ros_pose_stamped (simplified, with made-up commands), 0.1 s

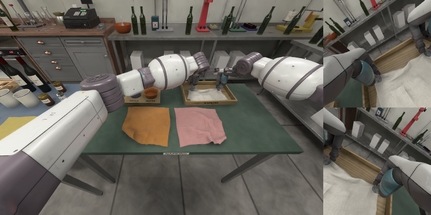R 899 -394 858, 0 5 -100, 100 2 1, 0, tips 21 39 153, 26 56 152, 9 56 79. L 892 -209 856, -1 -4 -100, -100 -2 1, 0, tips 23 -47 154, 26 -65 155, 9 -56 79. Base. Head 0 46. Camera 233 0 1333, 70 0 -72, 0 -100 0
right_pose: {position: {x: 0.8989, y: -0.3936, z: 0.8580}, orientation: {x: -0.698, y: -0.716, z: -0.018, w: 0.014}}
right_gripper: {position: 0.0000}
right_thumb: {thumb_x: 0.0213, thumb_y: 0.0389, thumb_z: 0.1527}
right_index: {index_x: 0.0264, index_y: 0.0561, index_z: 0.1524}
right_middle: {middle_x: 0.0089, middle_y: 0.0562, middle_z: 0.0789}
left_pose: {position: {x: 0.8915, y: -0.2090, z: 0.8556}, orientation: {x: 0.715, y: -0.699, z: 0.013, w: 0.019}}
left_gripper: {position: 0.0000}
left_thumb: {thumb_x: 0.0226, thumb_y: -0.0466, thumb_z: 0.1535}
left_index: {index_x: 0.0259, index_y: -0.0651, index_z: 0.1553}
left_middle: {middle_x: 0.0088, middle_y: -0.0563, middle_z: 0.0788}
base: {forward: 0.0000, left: 0.0000, turn_left: 0.000}
head: {pan: 0.001, tilt: 0.801}

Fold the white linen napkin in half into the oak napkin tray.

right_pose: {position: {x: 0.8991, y: -0.3936, z: 0.8580}, orientation: {x: -0.698, y: -0.716, z: -0.018, w: 0.014}}
right_thumb: {thumb_x: 0.0221, thumb_y: 0.0490, thumb_z: 0.1500}
right_index: {index_x: 0.0275, index_y: 0.0491, index_z: 0.1491}
right_middle: {middle_x: 0.0089, middle_y: 0.0563, middle_z: 0.0789}
left_pose: {position: {x: 0.8975, y: -0.2090, z: 0.8536}, orientation: {x: 0.715, y: -0.699, z: 0.013, w: 0.019}}
left_thumb: {thumb_x: 0.0231, thumb_y: -0.0602, thumb_z: 0.1494}
left_index: {index_x: 0.0279, index_y: -0.0501, index_z: 0.1501}
left_middle: {middle_x: 0.0088, middle_y: -0.0564, middle_z: 0.0789}
base: {forward: 0.0002, left: 0.0001, turn_left: 0.000}
